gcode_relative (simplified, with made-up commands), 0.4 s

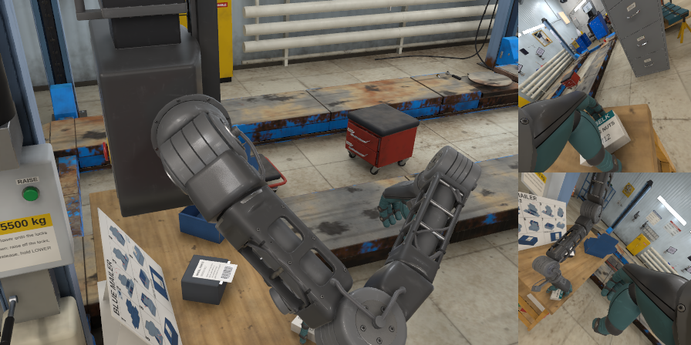R 463 -168 1238, 11 3 -99, -16 99 1, 43, tips 15 18 124, 21 75 125, 4 76 125, -13 76 122. L 353 -31 836, 0 0 -100, -82 -57 0, 80, tips 15 1 124, 21 -94 125, 4 -94 125, -13 -94 122. Base. Camera -95 -887 1879, 28 82 -51, 95 -32 1

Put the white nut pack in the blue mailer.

T1 G91 G1 X0.0 Y0.0 Z0.0 A0.0 B0.0 C0.0 S42.7
T2 G91 G1 X0.0 Y0.0 Z0.0 A0.0 B0.0 C0.0 S66.7
T2 M100 (thumb) 0.1 -7.3 0.0
T2 M100 (index) 0.0 8.4 0.0
T2 M100 (middle) 0.0 8.2 0.0
T2 M100 (ring) 0.7 8.3 0.0
